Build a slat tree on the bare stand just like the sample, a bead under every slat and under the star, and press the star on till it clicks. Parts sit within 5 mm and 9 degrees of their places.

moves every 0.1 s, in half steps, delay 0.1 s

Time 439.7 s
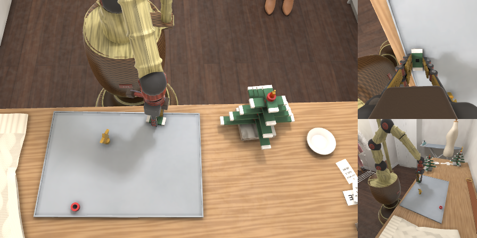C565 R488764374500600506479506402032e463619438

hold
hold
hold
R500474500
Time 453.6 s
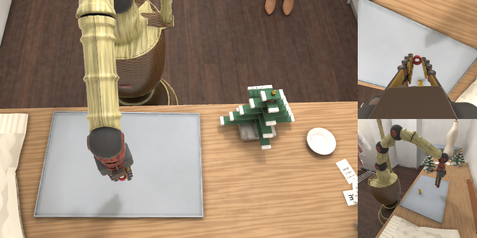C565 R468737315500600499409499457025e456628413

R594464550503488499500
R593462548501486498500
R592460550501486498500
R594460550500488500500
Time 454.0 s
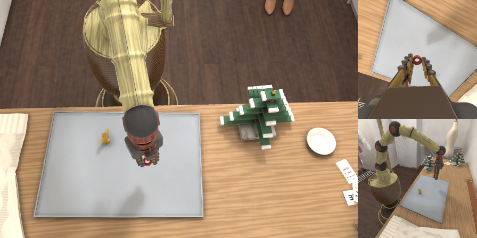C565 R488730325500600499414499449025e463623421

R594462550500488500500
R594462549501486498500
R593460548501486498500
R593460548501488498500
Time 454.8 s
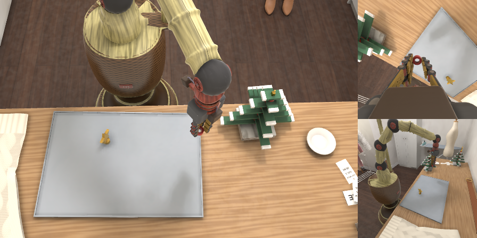C565 R528715345499600499425499434025e476618433

R594462550501488498500
R594464550501488498500
R594464550501488498500
R594464549501488498500
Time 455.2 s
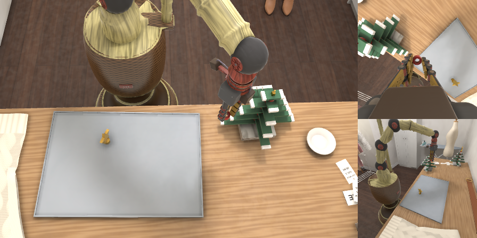C565 R548708355499600499431499427025e483618436

R594466550500488500500
R594470550501490498500
R594470550501492498500
R586474547
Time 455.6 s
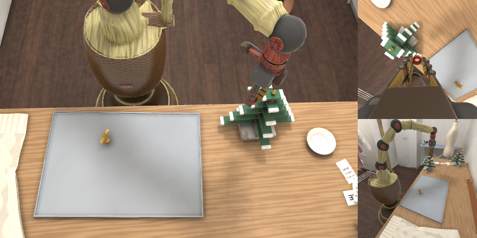C565 R569702366499600500437499422025e492621437

R577480543
R561488536
R541492525
R518494513
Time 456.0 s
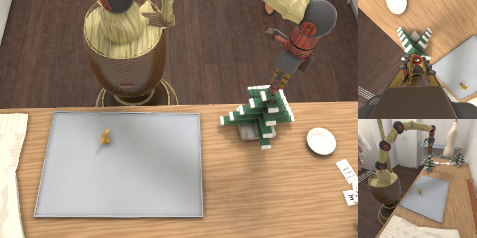C565 R582700373499600500437499422025e499624438

R504496506
hold
hold
hold
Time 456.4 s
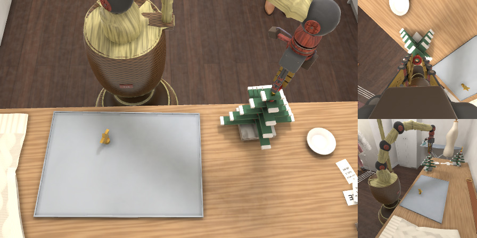C565 R583700373500600500437500422025e500624438

hold
hold
R495496502
hold
hold
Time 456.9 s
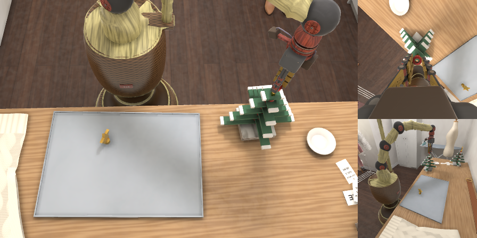C565 R583700373500600500437500422025e500624438

hold
R499496502500498500500
R497500501
R498508499
R496514498
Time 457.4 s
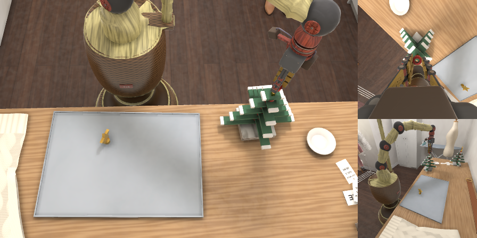C565 R583700373499600500438500422025e500625438

R498518499
R497518501
R498518504
R498516504
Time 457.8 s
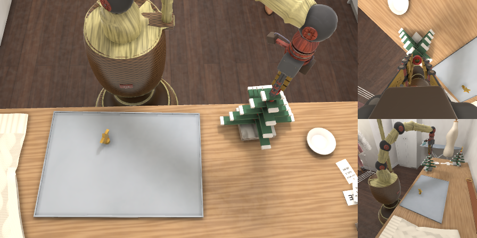C565 R583705372499600500438500422025e500625437

R497518503
R497514503
R497506501
hold
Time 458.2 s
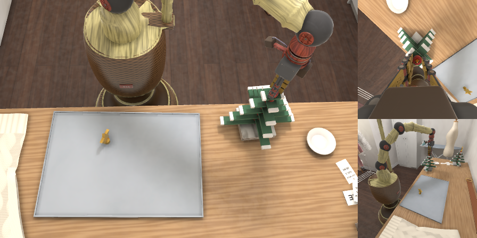C565 R583709372499600500438500422025e501626437

hold
R497496503500500500518
hold
hold
hold
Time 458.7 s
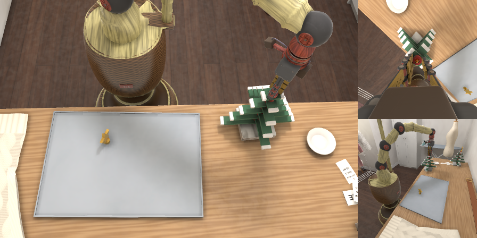C565 R583709372499600500438500422026e501626437

hold
hold
R499496502
hold
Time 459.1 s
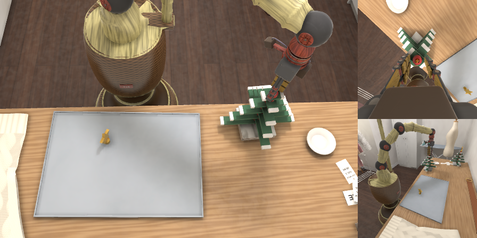C565 R583709372499600500438500422043e501626437

R496488505
R490476509
R477466518
R458470530
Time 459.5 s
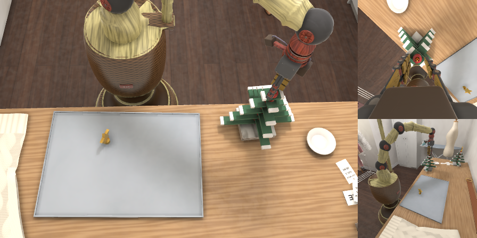C565 R581705374499600500438500422043e499624439

R436480531
R416492522500502500500
R401506506500506500500
R395520490500512500500
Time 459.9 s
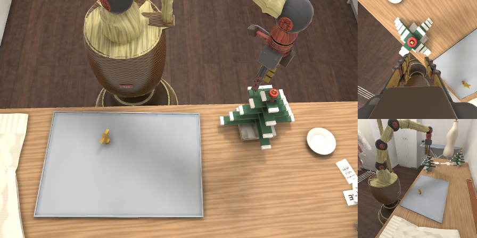C565 R565704378500600500436500423043e486616446

R394530481500520500500
R396530478502528501500
R395530480502534501500
R395530480499536502500
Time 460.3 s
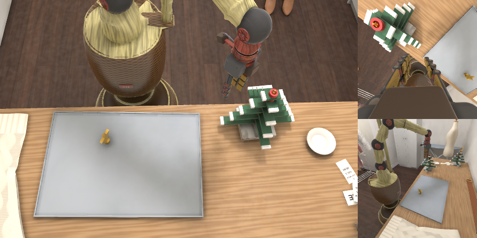C565 R544711373501600501423501436043e475613448

R393530479499538502500
R394528477499538502500
R394530477499538502500
R396530478499538502500
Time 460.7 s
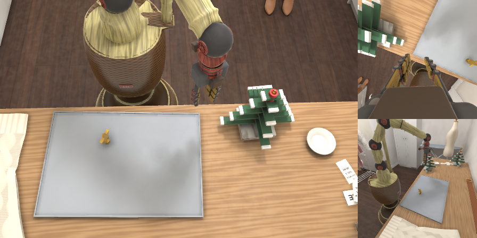C565 R522718368501600500409501459043e467611450

R395530480499538502500
R393530479499538502500
R394532477499536502500
R394532477499536502500
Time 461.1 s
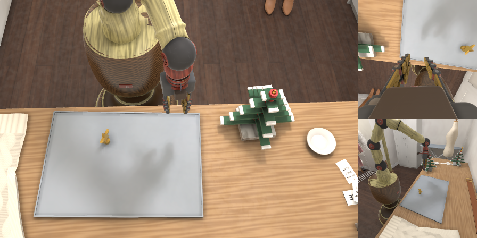C565 R500725363501600500401501486043e461611450

R394532477499538502500
R394530477499538502500
R393530479499538502500
R393530479499538502500
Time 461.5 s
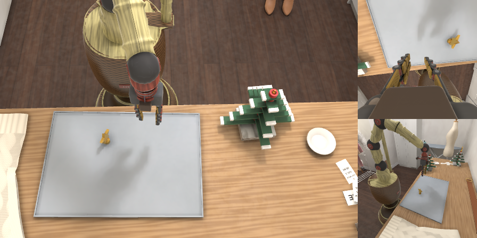C565 R479733358501600501401501513043e456612447

R393530479499534502500
R393528479499530502500
R397526480499522502500
R404524484498514504500
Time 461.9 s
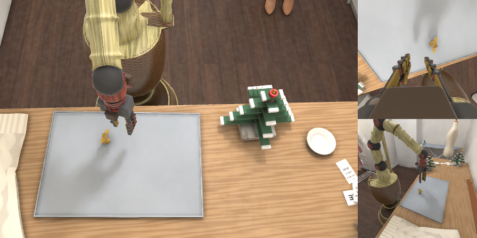C565 R457739354501600501406501534043e451614442

R421520487
R441512491
R463504494
hold
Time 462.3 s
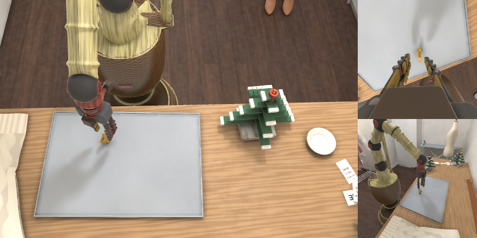C565 R444743352500600500407500537043e447615439

R497498501
hold
hold
R498516504
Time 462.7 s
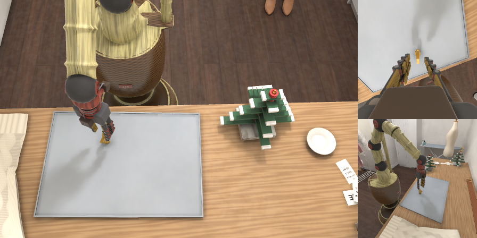C565 R444743352500600500407500537043e447615439

R499536506
R499556506501502498500
R499558502
R497550501498500499500
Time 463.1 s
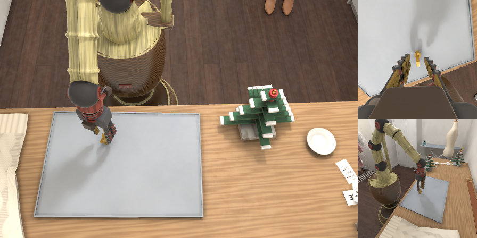C565 R444753352500600501407500537043e447619434

R499536502
R498524504
R498518504
R499508502
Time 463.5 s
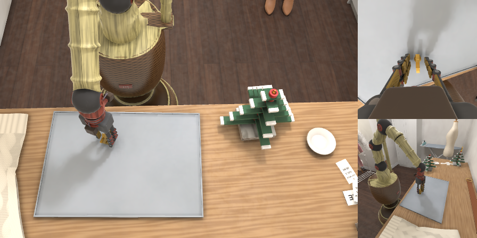C565 R444760352500600500407500537043e447621431

R499502502
hold
R499496502500500500460
R499496502500500500460
R499498502500500500460
hold
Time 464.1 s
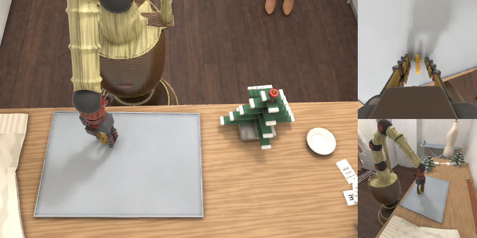C565 R444760352500600500407500537043e447621430

hold
R497496501500500500463
hold
hold
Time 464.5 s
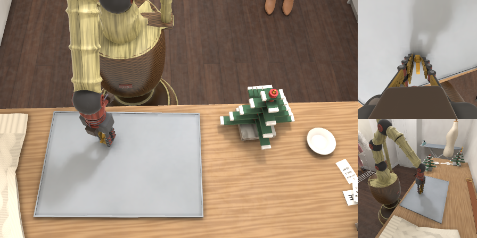C565 R444760352500600500407500537017e447621430

hold
hold
hold
hold
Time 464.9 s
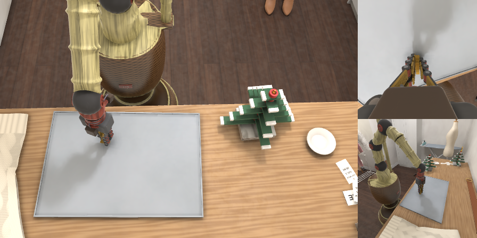C565 R444760352500600500407500537009e447621430

hold
hold
R501476503
R507454503
R530436507
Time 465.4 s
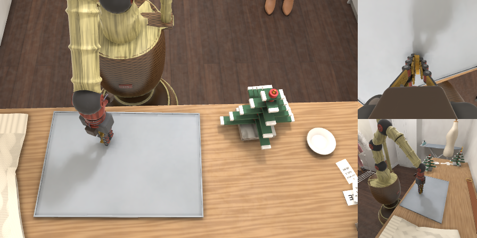C565 R444758352500600500407500537009e447619433

R554432511500496500500
R577436514500486500500
R589444516501476498500
R589454516501468498500
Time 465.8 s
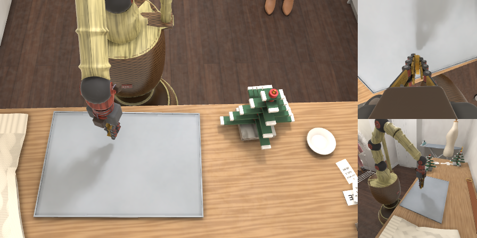C565 R456745354499600499405500531009e452615441

R582460512501464498500
R573464513501462498500
R569466511501460498500
R569466513501460498500
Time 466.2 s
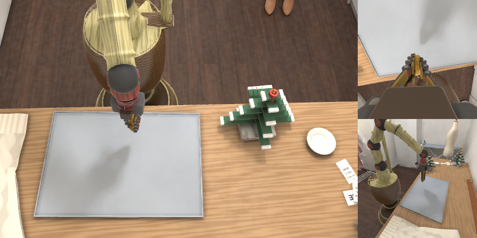C565 R473737357500600499400500506009e456613445

R569466511501462498500
R569464511501462498500
R569464511500462500500
R569466513500462500500
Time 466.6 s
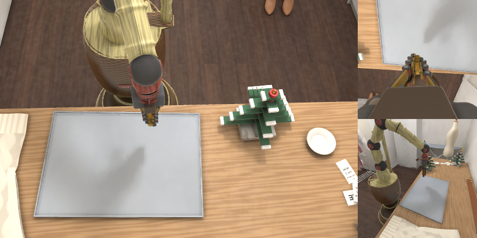C565 R488731359500600499403500478009e459612447

R569466513501462498500
R568464510501462498500
R568466510501462498500
R569468513500462500500
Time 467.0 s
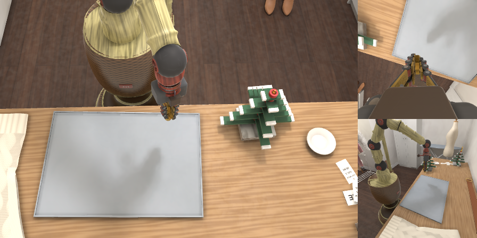C565 R503724361500600499412499452009e463612448

R569466513500462500500
R569464513501462498500
R567464512501462498500
R568466510501462498500
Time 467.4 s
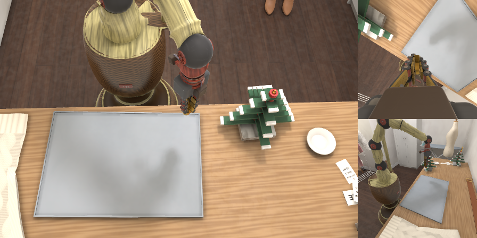C565 R518718363500600500429499430009e467612448

R569466513501462498500
R569468513500462500500
R569466513500462500500
R569466513501464498500
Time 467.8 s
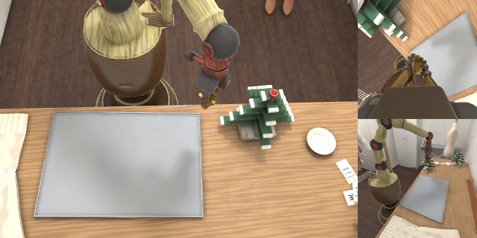C565 R533711365499600500451499413009e473613446

R569466511501464498500
R569468513501462498500
R569468513500462500500
R570470514500462500500
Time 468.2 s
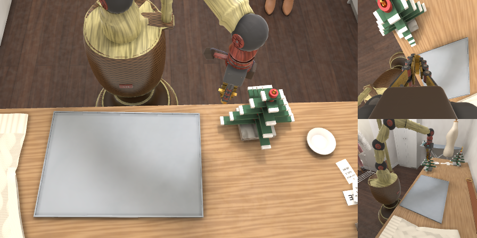C565 R548705367500600500476500403009e480615444

R575468514499462497500
R584468513499464497500
R593466517501470498500
R593470517500478500500
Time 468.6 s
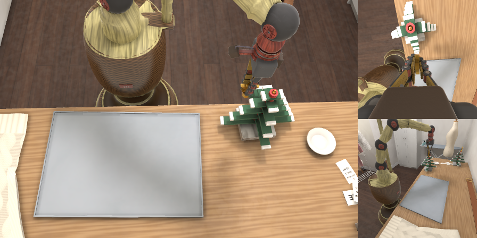C565 R565699370500600500503500400009e490619440

R585478516500488500500
R565486511
R544490509
R519494506499500497500
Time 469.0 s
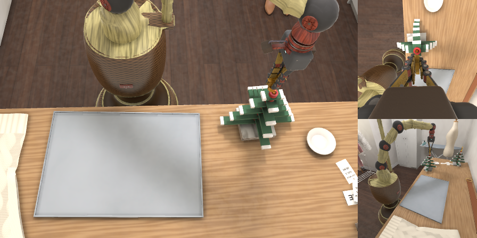C565 R582695372499600500511500401009e500624437

hold
R497494503
hold
R499500502
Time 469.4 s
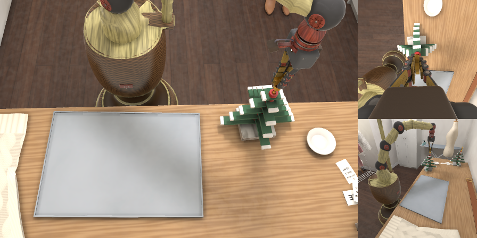C565 R583695372500600499511499401009e500624438

R499506502
R499512502503500499500
R497514503
R497514503
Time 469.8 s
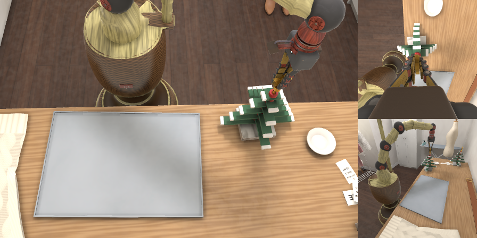C565 R584697372500600501511501401009e500625437

R498512504
R498510504
R498508504
hold
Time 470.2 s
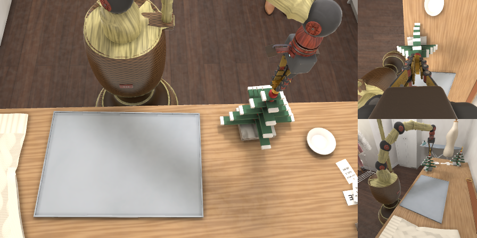C565 R584699372500600500511500401009e500625437

hold
R497498501
R497492503
hold
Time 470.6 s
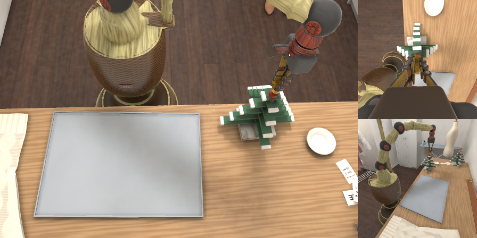C565 R584699372500600501511501401009e501625437

R496496505
R496502505
R497508503
hold
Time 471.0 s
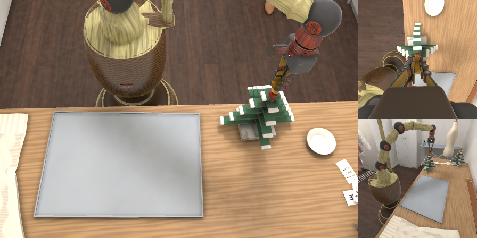C565 R584700373500600501511501401009e500625437

hold
R499496502
hold
hold
R499504502
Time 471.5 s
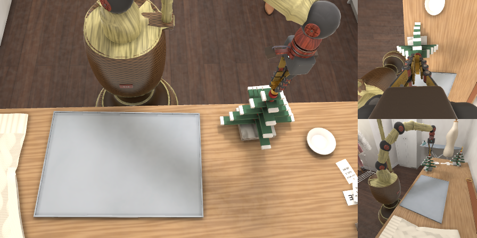C565 R584701372500600501511501401009e501625437

R499512502
R499520502
R499526502
R499534502
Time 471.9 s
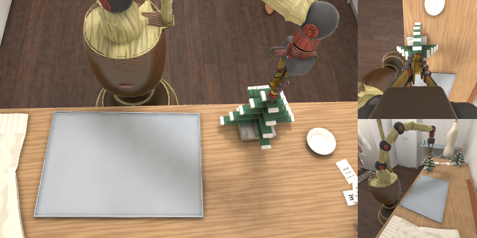C565 R583702373501600500511500401009e501625437

R500540500
R500542500
R500544500
R500542500
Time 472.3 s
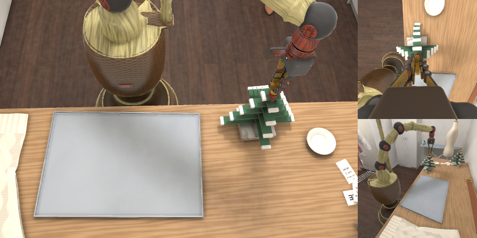C565 R583702372501600500511500401009e501626436

hold
hold
R499528502
R499516502
R499506502
